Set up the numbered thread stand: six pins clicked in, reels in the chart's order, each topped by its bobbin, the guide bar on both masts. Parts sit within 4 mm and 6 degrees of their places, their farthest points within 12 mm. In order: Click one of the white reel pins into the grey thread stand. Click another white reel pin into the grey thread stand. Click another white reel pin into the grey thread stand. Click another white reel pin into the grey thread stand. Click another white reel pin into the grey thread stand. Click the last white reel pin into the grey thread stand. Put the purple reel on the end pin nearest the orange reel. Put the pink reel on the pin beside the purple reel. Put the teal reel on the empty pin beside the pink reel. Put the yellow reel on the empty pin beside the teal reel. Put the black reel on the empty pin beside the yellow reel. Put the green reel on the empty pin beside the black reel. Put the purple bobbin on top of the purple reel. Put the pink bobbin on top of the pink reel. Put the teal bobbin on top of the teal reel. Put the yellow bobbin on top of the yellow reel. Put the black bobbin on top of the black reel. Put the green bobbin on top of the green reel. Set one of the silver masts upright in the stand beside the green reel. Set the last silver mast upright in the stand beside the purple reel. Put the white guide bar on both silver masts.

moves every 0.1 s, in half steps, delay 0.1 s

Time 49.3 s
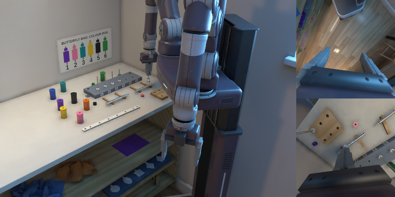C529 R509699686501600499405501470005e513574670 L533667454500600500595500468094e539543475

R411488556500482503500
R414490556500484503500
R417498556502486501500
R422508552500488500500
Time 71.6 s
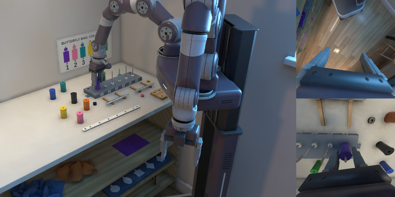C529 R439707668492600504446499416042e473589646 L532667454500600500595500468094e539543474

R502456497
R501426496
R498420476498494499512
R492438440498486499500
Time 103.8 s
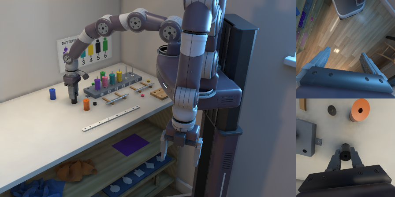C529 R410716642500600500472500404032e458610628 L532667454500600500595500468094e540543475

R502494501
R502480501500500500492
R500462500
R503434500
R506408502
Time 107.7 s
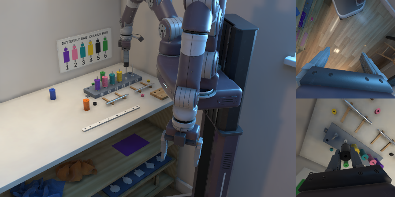C529 R478688706501600500499500400032e499577668 L533667454500600500595500468094e540543475

R501564498
R500568497
R498562499
R501544498
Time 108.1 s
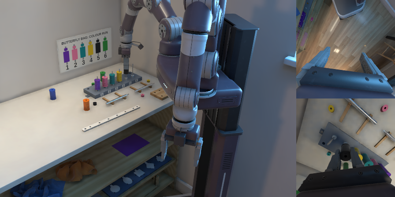C529 R477700706501600500499500400032e497587670 L533667454500600500595500468094e540543475

R501524498
R501508498
R501502498
hold
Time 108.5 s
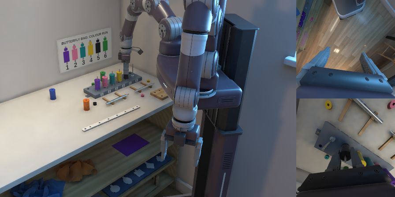C529 R477706706500600500499500400032e497592671 L533667454500600500595500468094e540543475

hold
R500500500
hold
hold
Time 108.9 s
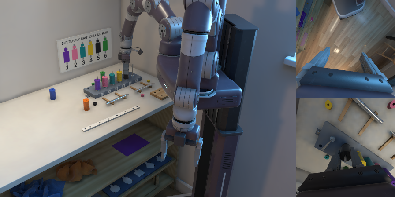C529 R477706706500600500499500400032e497592671 L533667454500600500595500468094e540543475

hold
R500498500
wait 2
R501498498
R501498498500500500510
hold
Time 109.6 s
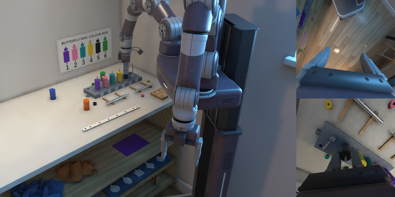C529 R477706706500600500499500400032e497592671 L533667454500600500595500468094e540543475

hold
hold
hold
R502490497
R502478497
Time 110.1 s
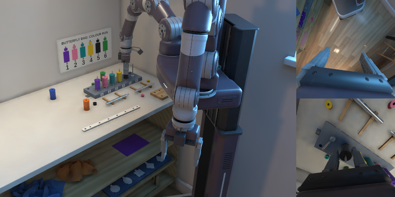C529 R477706706501600500499500400042e497592671 L533667454500600500595500468094e540543475

R496454499
R486428499500498500512
R473432503500504503500
R462456504502516504500
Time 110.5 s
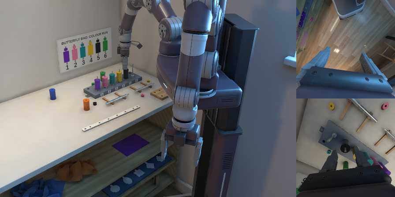C529 R475695707500600501499501400054e497585670 L533667454500600500595500468094e540543475

R451480509505526506500
R445490511506532509500
R440496511503534510500
R438498509503534510500
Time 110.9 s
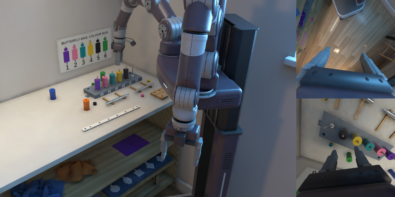C529 R464692709496600504479503402054e494583667 L532667454500600500595500468094e540543475

R441502509503534512500
R448504506503534512500
R457506508502534511500
R462508507501534513500
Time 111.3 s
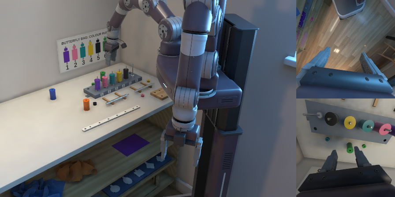C529 R452692711490599508455502411054e489587666 L532667454500600500595500468094e540543475

R460520508500524510500
R451540506501508506500
R456548505
R476544502
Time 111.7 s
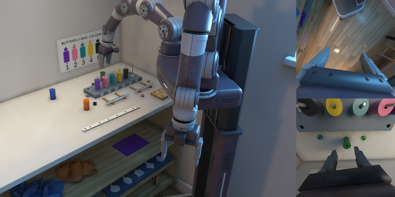C529 R443699712486599509443500418054e485595666 L533667454500600500595500468094e540543475

R493526500
R501510498
hold
hold
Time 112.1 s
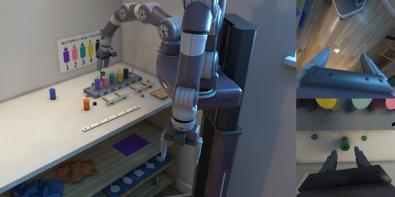C529 R441704713486598510444500417054e483603666 L532667454500600500595500468094e540543475

R500498500500498500500
R500510500
R500522500
R502538501
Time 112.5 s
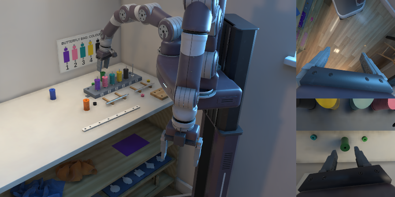C529 R441706713486599509444500417054e483605666 L532667454500600500595500468094e540543475

R502546501
R501540498
R501524498
R501508498
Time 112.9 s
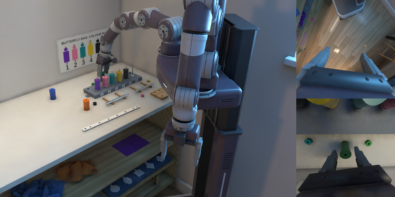C529 R440714713486599509444500417054e484614666 L532667454500600500595500468094e540543475

hold
R501498498
R501498498500500500472
hold
hold
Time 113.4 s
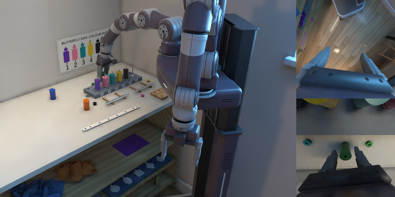C529 R441715713486599509444500417045e484615666 L532667454500600500595500468094e540543475

hold
R503496500
R506484499502500501492
R510468500
R527450500500500500500
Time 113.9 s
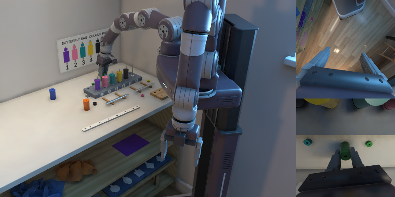C529 R441714713485598510444500417032e484614666 L532667454500600500595500468094e540543475

R548440503498496499500
R558442503498484499500
R560450502500472497500
R572448503500470497500
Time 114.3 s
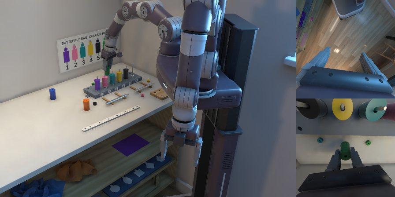C529 R449704714484598509448500414032e488599668 L532667454500600500595500468094e540543475

R584442504497472498500
R588438505498474499500
R588438505498474499500
R584442504500472500500
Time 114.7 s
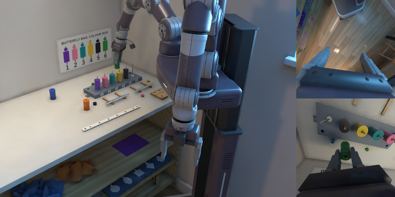C529 R465692715484599505467500405032e498585670 L532667454500600500595500468094e540543475

R576450504500470500500
R569462504500476500500
R563476502500486500500
R542500504
